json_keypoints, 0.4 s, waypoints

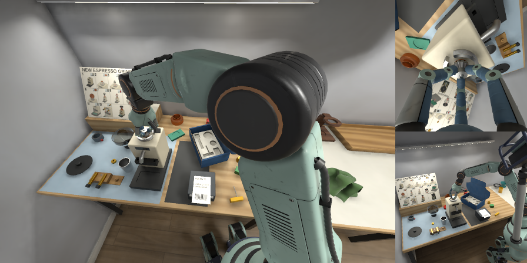R 509 292 1046, 26 18 -95, -2 98 19, 18, tips 0 -16 146, 14 9 146, -15 9 147. Base. Camera 53 187 1462, 66 -20 -72, -29 -96 0
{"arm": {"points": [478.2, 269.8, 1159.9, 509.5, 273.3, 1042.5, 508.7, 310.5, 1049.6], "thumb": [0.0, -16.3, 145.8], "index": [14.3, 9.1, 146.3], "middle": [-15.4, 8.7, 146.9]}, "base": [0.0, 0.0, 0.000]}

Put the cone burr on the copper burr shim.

{"arm": {"points": [478.0, 269.8, 1156.5, 509.4, 280.8, 1040.6, 508.9, 303.2, 1044.9], "thumb": [0.0, -4.8, 139.9], "index": [-2.7, 0.8, 136.5], "middle": [2.2, 0.3, 137.6]}, "base": [0.0, 0.1, 0.000]}
